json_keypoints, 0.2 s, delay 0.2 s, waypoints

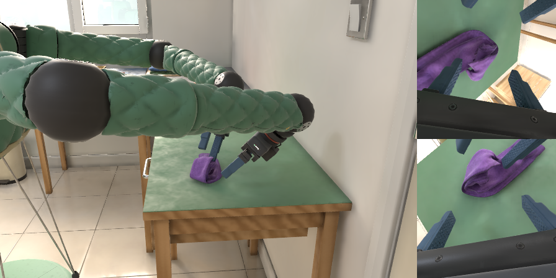R 804 -229 835, -58 33 -74, 49 87 0, 106. L 738 -165 846, -34 -60 -72, -36 -63 69, 75. Base. Camera 671 -1067 1220, 7 93 -35, 100 -8 0
{"right": {"points": [874.3, -268.2, 923.8, 773.2, -283.4, 834.8, 835.5, -173.7, 834.7]}, "left": {"points": [778.7, -92.9, 932.8, 721.0, -194.9, 878.9, 754.6, -135.5, 813.4]}, "base": [0.0, 0.0, 0.000]}

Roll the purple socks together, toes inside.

{"right": {"points": [874.4, -268.2, 923.8, 773.3, -283.4, 834.7, 835.5, -173.7, 834.6]}, "left": {"points": [779.6, -93.1, 943.4, 723.7, -191.9, 882.2, 759.3, -129.0, 821.2]}, "base": [0.0, 0.0, 0.001]}
